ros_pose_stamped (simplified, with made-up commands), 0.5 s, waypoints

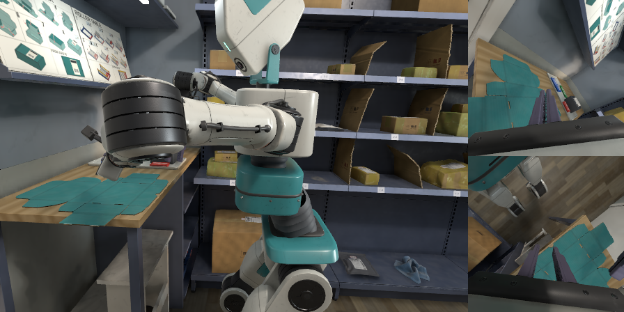R 356 -65 137, 13 6 -99, 72 68 13, 35. L 530 47 152, 61 -75 -26, -26 -50 83, 4. Base. Camera 119 782 339, 4 -98 -21, -100 -4 4
right_pose: {position: {x: 0.3564, y: -0.0653, z: 0.1365}, orientation: {x: 0.395, y: 0.916, z: 0.051, w: 0.047}}
right_gripper: {position: 0.0347}
left_pose: {position: {x: 0.5299, y: 0.0466, z: 0.1521}, orientation: {x: 0.792, y: 0.057, z: 0.352, w: 0.497}}
left_gripper: {position: 0.0037}
base: {forward: 0.0000, left: 0.0000, turn_left: 0.000}

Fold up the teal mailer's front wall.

right_pose: {position: {x: 0.3518, y: -0.0773, z: 0.1159}, orientation: {x: 0.504, y: 0.859, z: 0.064, w: 0.061}}
right_gripper: {position: 0.0108}
left_pose: {position: {x: 0.5770, y: 0.0272, z: 0.1262}, orientation: {x: 0.738, y: 0.464, z: 0.235, w: 0.430}}
left_gripper: {position: 0.0068}
base: {forward: -0.0001, left: 0.0000, turn_left: 0.000}
